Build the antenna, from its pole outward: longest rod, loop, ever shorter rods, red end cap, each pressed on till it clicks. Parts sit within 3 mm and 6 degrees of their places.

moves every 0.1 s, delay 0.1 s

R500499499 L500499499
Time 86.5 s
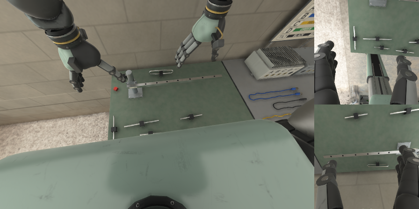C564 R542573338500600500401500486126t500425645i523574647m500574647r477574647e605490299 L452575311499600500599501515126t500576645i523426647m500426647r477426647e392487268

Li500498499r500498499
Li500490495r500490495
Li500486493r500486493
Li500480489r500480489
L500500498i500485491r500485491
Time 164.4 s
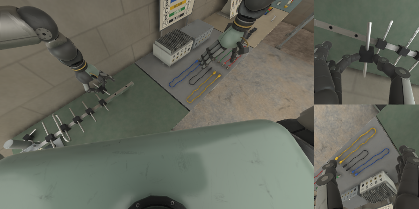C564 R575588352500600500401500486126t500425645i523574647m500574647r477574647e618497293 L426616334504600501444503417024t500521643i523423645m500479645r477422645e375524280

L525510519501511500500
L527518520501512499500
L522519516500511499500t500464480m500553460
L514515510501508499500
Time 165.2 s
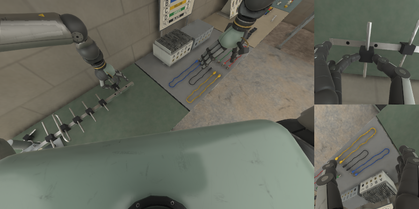C564 R575588352500600500401500486126t500425645i523574647m500574647r477574647e618497293 L439625344505600501427504431024t500521644i523423645m500479645r477422645e387527294

hold
hold
L499499499
hold
hold
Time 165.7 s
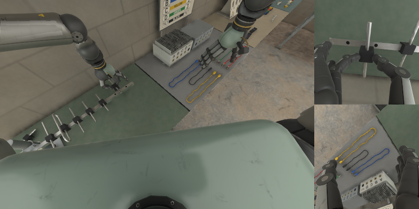C564 R575588352500600500401500486126t500425645i523574647m500574647r477574647e618497293 L439625344505600501427504431024t500521644i523423645m500479645r477422645e387527294

hold
L495503492501500500500
L491506486
L491509485501500501500e492502493
L493511488501500501500
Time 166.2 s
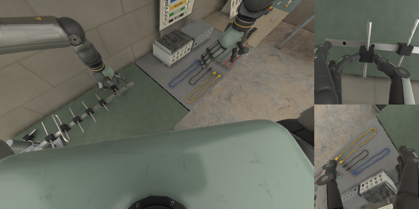C564 R575588352500600500401500486126t500425645i523574647m500574647r477574647e618497292 L437627341505600502427504431024t500521644i523423645m500479645r477422645e384528292

L496511493
L499511497
L500510499
L500509499
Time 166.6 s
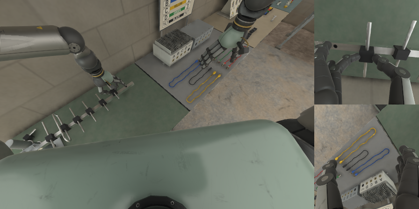C564 R575588352500600500401500486126t500425645i523574647m500574647r477574647e618497293 L435632339504600502427504431024t500521644i523423645m500479645r477422645e383530291

L500508499
L500506499
L500504499
hold
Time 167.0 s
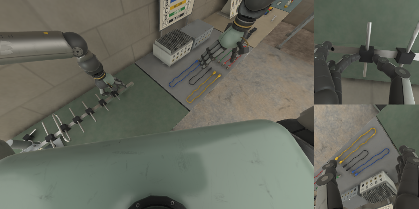C564 R575588352500600500401500486126t500425645i523574647m500574647r477574647e618497293 L436635339504600502427504431024t500521644i523423645m500479645r477422645e383532292

hold
hold
L499503498
L499508498
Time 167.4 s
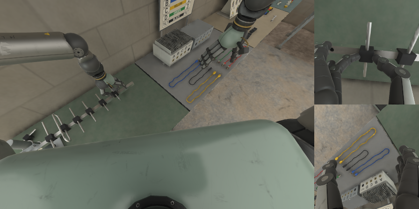C564 R575588352500600500401500486126t500425645i523574647m500574647r477574647e618497293 L436636339504600502427504431024t500521644i523423645m500479645r477422645e383532292

L499510499
L499513499
L499514499t500463479m500553462
L499515499
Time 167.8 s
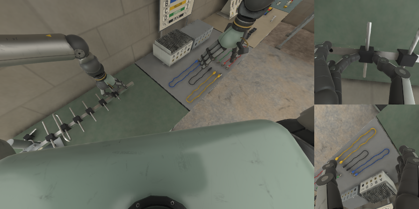C564 R575588352500600500401500486126t500425645i523574647m500574647r477574647e618498294 L435637340504600503427505431024t500521643i523423645m500479645r477422645e382534293

L499515499
L499514499
L499509499
L499505499
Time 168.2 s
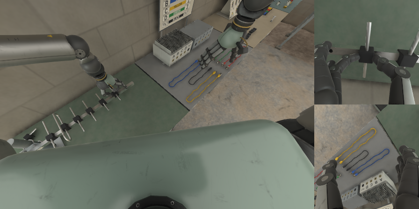C564 R575588353500600500401500486126t500425645i523574647m500574647r477574647e617498295 L435638340503600503427505431024t500520643i523423645m500479645r477422645e383534294

L499500499e502497501
L499496499
L499496499
hold
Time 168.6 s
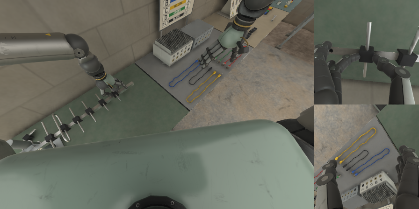C564 R575588352500600500401500486126t500425645i523574647m500574647r477574647e618497293 L436637338504600502427504431024t500521643i523423645m500479645r477422645e383532292

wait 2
L499498499t500471485m500544474
L499499499t500489496m500517494
Lt500501500m500500501
hold
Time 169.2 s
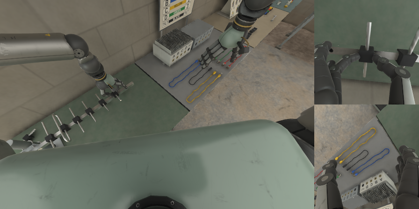C564 R575588352500600500401500486126t500425645i523574647m500574647r477574647e618497292 L436637338504600502427504431025t500521643i523423645m500478646r477422645e383532292

Lt500501500m500501500
L499498499m500501499
L500488499t500503500i500497499m500498499r500497499
L497477498500501500500t500508500i500490495m500494499r500490495
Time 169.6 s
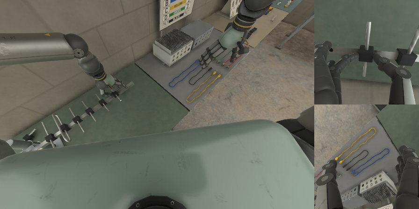C564 R575588352500600500401500486126t500425645i523574647m500574647r477574647e618497293 L435636339504600502427504431030t500523644i523423645m500476647r477422645e383532292

L484476495501504500500t500512501i500486493m500490500r500484491
L468481492501508500500t500514501i500483490m500488501r500485491
L455489489500510500500t500513501i500486490m500488501r500487491e479494472
L449495488500510500500i500490492r500491493
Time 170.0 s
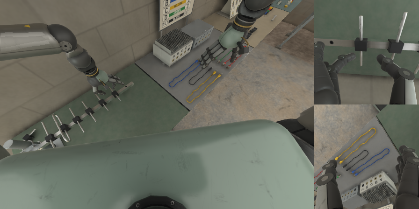C564 R575588352500600500401500486126t500425645i523574647m500574647r477574647e618497292 L428628337504600503423505436048t500533644i523409638m500467646r477407637e377528285

L448497489500510501500t500506500i500493495r500494495
L448498489500511501500
L448497489500511501500i500498498r500498498
L449497488500511501500e487502473
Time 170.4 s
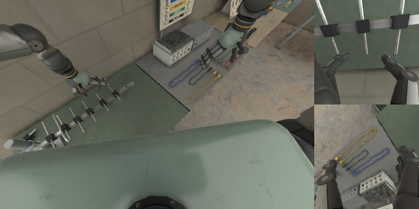C564 R575588352500600500401500486126t500425645i523574647m500574647r477574647e618498293 L406626333504600502414504449064t500542645i523398630m500459647r477399630e369529271

L449498488500511501500e490501476
L449498488500511501500r500498498e491504478
L449498487500511501500r500497497e492506480
L449498486501511501500e493505480
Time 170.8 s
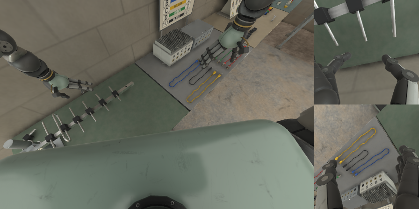C564 R575588352500600500401500486126t500425645i523574647m500574647r477574647e618497293 L383625328504600501407504464065t500542645i523398629m500459647r477400631e363531259

L450498483501511501500e494504480
L451498482500511501500
L451498480500511501500
L453498478500510501500
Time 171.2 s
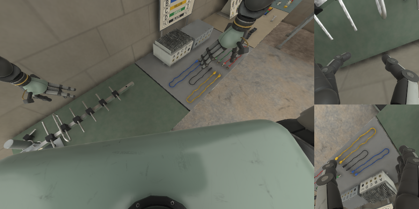C564 R575588352500600500401500486126t500425645i523574647m500574647r477574647e618498293 L361625321504600501402504480065t500542645i523398629m500459647r477400631e360533249

L454498476500510501500
L454499474500511501500
L455499472500511501500
L457498470501511501500
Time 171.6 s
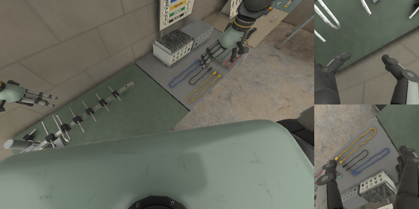C564 R575588352500600500401500486126t500425645i523574647m500574647r477574647e618497293 L340624311504600500400504495065t500542645i523398629m500459647r477400631e359537242

L459499466501511501500
L462500465500511501500e499504489
L463501464500511501500e500501493
L463504464500511502500e500502496
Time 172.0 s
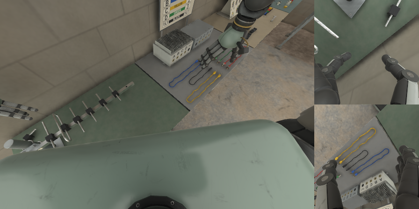C564 R575588352500600500401500486126t500425645i523574647m500574647r477574647e619498293 L322624297504600500401504512065t500542645i523398629m500459647r477400631e358540236

L463510464500511502500e500504500
L466516466500511501500e499506506
L473526472499511501500e499509511
L481536480499510501500e499512514
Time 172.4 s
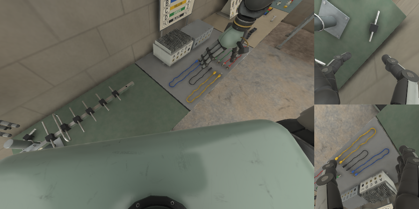C564 R575588352500600500401500486126t500425645i523574647m500574647r477574647e618497293 L306629282504600500404503528065t500542645i523398629m500459647r477400631e358542235

Re499499502 L490540490500510501500e501513513
L497540495500509501500e502514512
L501535498501507501500e501514508
L501526497500505501500e501513507
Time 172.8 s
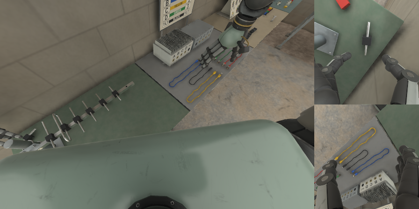C564 R575588352500600500401500486126t500425645i523574647m500574647r477574647e619497293 L300645276503600498409503542065t500542645i523398629m500459647r477400631e358547241

L501512498e501507505
hold
L501498499501500500500
hold
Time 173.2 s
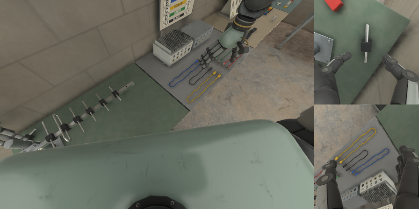C564 R575588352500600500401500486126t500425645i523574647m500574647r477574647e619497293 L300653276503600498411503546065t500542645i523398629m500459647r477400631e359550242

hold
L502499499
hold
L502504499t500497500m500503500r500498498
L503516498500498501500t500493500m500507500
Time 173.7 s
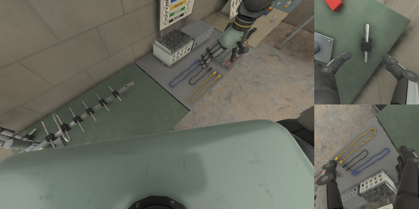C564 R575588352500600500401500486126t500425645i523574647m500574647r477574647e619497293 L300653276503600499411503546065t500542645i523398629m500459647r477400631e358550242

L503525497499496501500t500490500m500510500
L502526497t500488500m500511500
L502519498t500488500m500511500
L501509499t500488500m500512500
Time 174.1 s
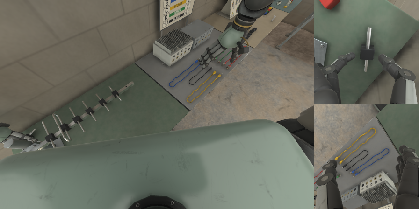C564 R575588352500600500401500486126t500425645i523574647m500574647r477574647e619497293 L301664275502600498410503543045t500532645i523398629m500470647r477400632e359554245

Lt500488500m500511500
Lt500491498i500500501m500515496r500498498
Lt500478491i500502502m500534483r500501500
Lt500466481i500506505m500550465r500503503
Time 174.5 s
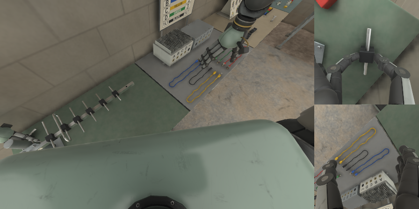C564 R575588352500600500401500486126t500425645i523574647m500574647r477574647e619497293 L301665275502600498410503543027t500524645i523397629m500479647r477401632e359556245

Lt500466481i500506505r500505504
Lt500465481i500506505m500550466r500505504
Li500506505m500550465r500505504
Li500507505m500551463r500504503
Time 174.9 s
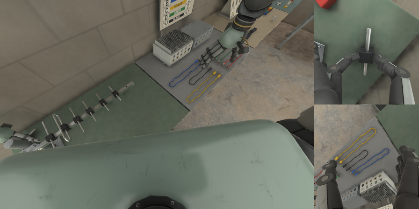C564 R575588352500600500401500486126t500425645i523574647m500574647r477574647e619497293 L301665275502600498410503543024t500521644i523404635m500479646r477407637e359556245

Li500507504r500503502
Li500507504m500551464
Li500507504
Li500507504r500501501
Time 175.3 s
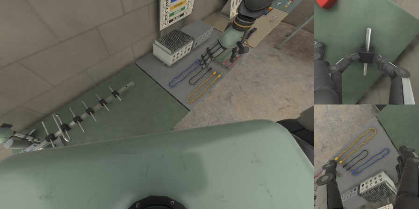C564 R575588352500600500401500486126t500425645i523574647m500574647r477574647e619497293 L301665275502600498410503543024t500521644i523413640m500479646r477411640e359556245

Li500507504r500502501
L503498499i500506503r500501501
hold
hold
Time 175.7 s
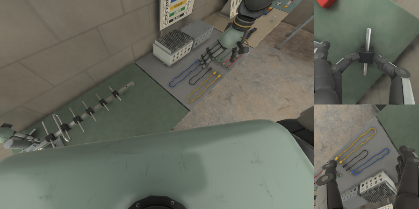C564 R575588352500600500401500486126t500425645i523574647m500574647r477574647e619497293 L301665275502600498410503543024t500521644i523420644m500479646r477414642e359555245

hold
L501487499501499500500
L502474499501498500500
L502461499500495500500
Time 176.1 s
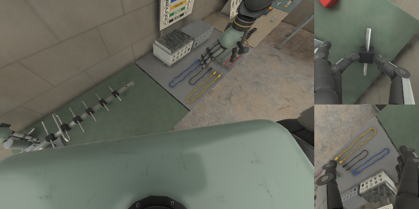C564 R575588352500600500401500486126t500425645i523574647m500574647r477574647e619497293 L301662275502600499409502542024t500521644i523421645m500479646r477413642e359554243

L502453499500493500500
L503447500500492500500
L505448502500492500500
L507464504500494500500
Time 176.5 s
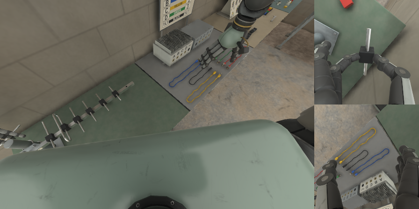C564 R575588352500600500401500486126t500425645i523574647m500574647r477574647e619497293 L302641276502600500405502533024t500521644i523421645m500479646r477413642e358548236

L508480506499496499500
L509488506499497499500
L509489508500497500500
L509490507
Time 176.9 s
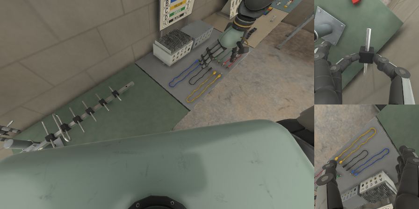C564 R575588352500600500401500486126t500425645i523574647m500574647r477574647e619497293 L305633278502600499404502527024t500521644i523421645m500479646r477413642e358546233

Re499499501 L510490507500498500500e500493502
L510489507500498500500e500491501
Re499498501 L517487515500496500500e500488502
L528487524500493499500e501488504
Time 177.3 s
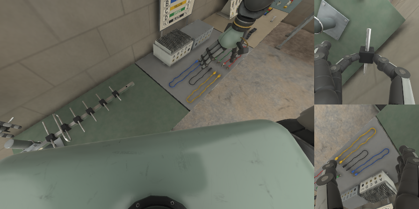C564 R575588352500600500401500486126t500425645i523574647m500574647r477574647e619498293 L308629282502600499403502523024t500521644i523421645m500479646r477413642e358545232

L536485534500491499500e501488507
L539488536500491500500
L540492536500491500500
L541495537500491499500e501494519
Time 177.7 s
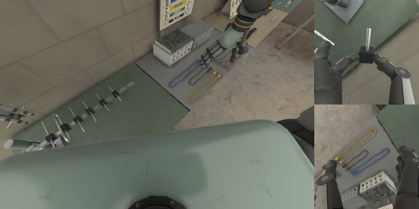C564 R575588352500600500401500486126t500425645i523574647m500574647r477574647e618497293 L323624297501600500401501511024t500521644i523421645m500479646r477413642e358540234

L541497536500491499500e502494521
L542499535500491499500e504489524
L543498534501491499500
L545498532501491500500
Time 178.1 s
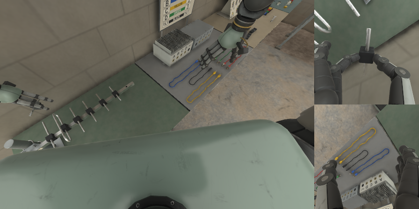C564 R575588352500600500401500486126t500425645i523574647m500574647r477574647e618497293 L340624313502600500400502497024t500521644i523421645m500479646r477413642e359536243

L547498529500491500500
L547498527500491499500
L547499526500491499500
L549499525500491500500e510491528
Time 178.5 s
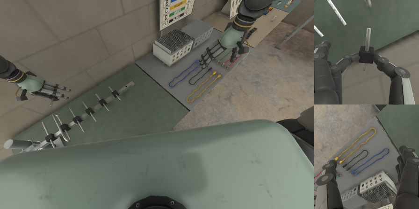C564 R575588352500600500401500486126t500425645i523574647m500574647r477574647e618497293 L360624326502600500401502484024t500521644i523421645m500479646r477413642e361533253

L550499523501491500500e511492528
L551499520501491499500e512494528
L551499519500491499500
L551499517500491499500e516493530
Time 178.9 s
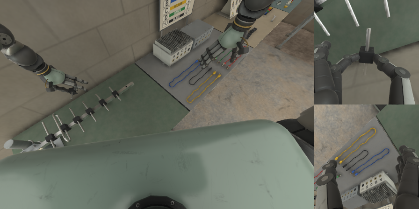C564 R575588352500600500401500486126t500425645i523574647m500574647r477574647e618497293 L382624336502600501405502470024t500521644i523421645m500479646r477413642e365530265

L552499517500491499500e519493532
L552500516500491500500e520496532
L553500515500491500500e522497532
L553499514501491499500
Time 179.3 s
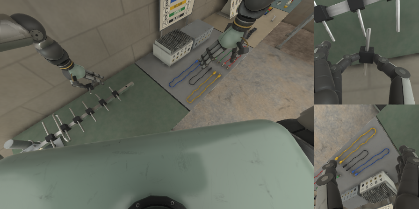C564 R575588352500600500401500486126t500425645i523574647m500574647r477574647e618497293 L405625344502600501409502458024t500521644i523421645m500479646r477413642e373528278

L553499514501491499500
L553500513500491500500
L552500513500491500500
L552500514500491499500e534500530
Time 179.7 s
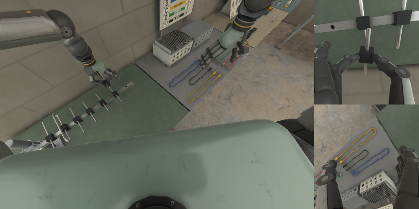C564 R575588352500600500401500486126t500425645i523574647m500574647r477574647e618497293 L428625351501600502416502446024t500521644i523421645m500479646r477413642e383528291

L550499513500491499500
L547499511500492500500
L539500509501493500500
L528500507501495499500
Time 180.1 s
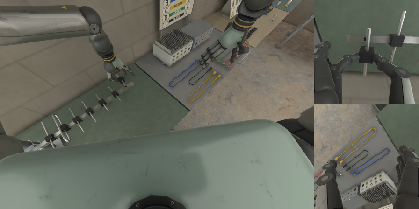C564 R575588352500600500401500486126t500425645i523574647m500574647r477574647e618497292 L449625357501600502424503435024t500521644i523421645m500479646r477413642e398528303

L518499504500497499500
L507499501
hold
hold
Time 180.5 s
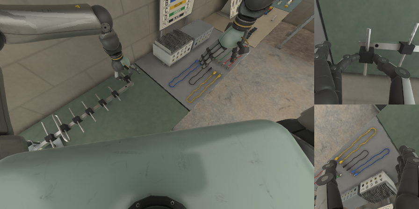C564 R575588352500600500401500486126t500425645i523574647m500574647r477574647e618497292 L456625359502600502426503432024t500521644i523421645m500479646r477413642e404529307

hold
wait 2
L498499499
L497499499
hold
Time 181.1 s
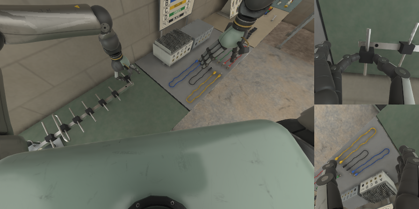C564 R575588352500600500401500486126t500425645i523574647m500574647r477574647e618497292 L455625359502600503426503433024t500521644i523421645m500479646r477413642e404529307

hold
hold
L495503491501499500500
L491507485
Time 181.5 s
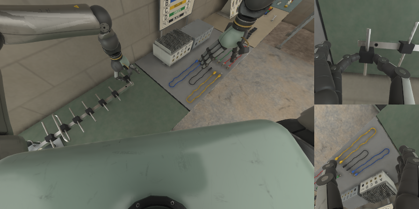C564 R575588352500600500401500486126t500425645i523574647m500574647r477574647e618497292 L455625359502600503426503432024t500521644i523421645m500479646r477413642e404529307

L490510484501500500500
L491511487501500500500e492504496
L495512492
L499511497
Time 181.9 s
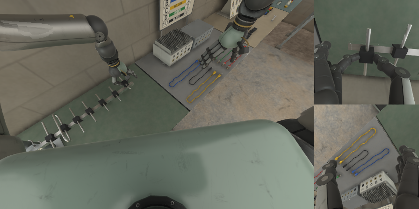C564 R575588352500600500401500486126t500425645i523574647m500574647r477574647e618497292 L451630353502600504427504432024t500521644i523421645m500479646r477413642e398531304

L500511499
L500509500
L500508499
L499506498
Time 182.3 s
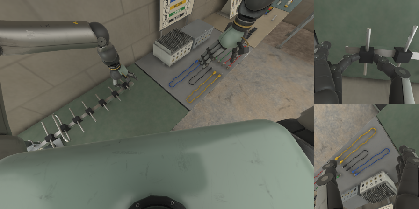C564 R575588352500600500401500486126t500425645i523574647m500574647r477574647e618497292 L451635353502600504427504432024t500521644i523421645m500479646r477413642e398534304

L499503498
hold
hold
L499504499
